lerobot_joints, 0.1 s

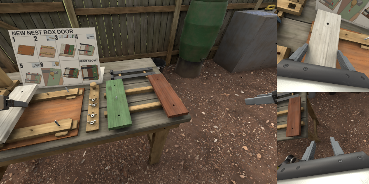R joints 40 77 -31 119 -98 66 6, 461 -296 162, 53 31 -79, 50 -86 0, 46. L joints 105 121 -112 116 -119 51 29, 319 582 73, 55 28 -79, 44 -90 -1, 89. Torso joints 314. Base. Head 12 42. Camera 122 18 434, 73 16 -67, 21 -98 0
{"right_j1.pos": 39.9, "right_j2.pos": 77.1, "right_j3.pos": -30.6, "right_j4.pos": 119.0, "right_j5.pos": -97.6, "right_j6.pos": 65.6, "right_j7.pos": 6.3, "right_grip.pos": 42, "left_j1.pos": 105.0, "left_j2.pos": 121.1, "left_j3.pos": -111.9, "left_j4.pos": 115.6, "left_j5.pos": -118.9, "left_j6.pos": 50.9, "left_j7.pos": 29.5, "left_grip.pos": 81, "t1.pos": 314.0, "forward.pos": 0.0, "left.pos": 0.0, "turn_left.pos": 0.0, "pan.pos": 12.1, "tilt.pos": 42.0}

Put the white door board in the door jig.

{"right_j1.pos": 39.9, "right_j2.pos": 77.1, "right_j3.pos": -30.6, "right_j4.pos": 119.0, "right_j5.pos": -97.6, "right_j6.pos": 65.6, "right_j7.pos": 6.2, "right_grip.pos": 42, "left_j1.pos": 104.9, "left_j2.pos": 121.0, "left_j3.pos": -112.4, "left_j4.pos": 115.4, "left_j5.pos": -119.3, "left_j6.pos": 50.4, "left_j7.pos": 29.6, "left_grip.pos": 72, "t1.pos": 314.0, "forward.pos": 0.2, "left.pos": 0.1, "turn_left.pos": 0.0, "pan.pos": 12.1, "tilt.pos": 42.0}
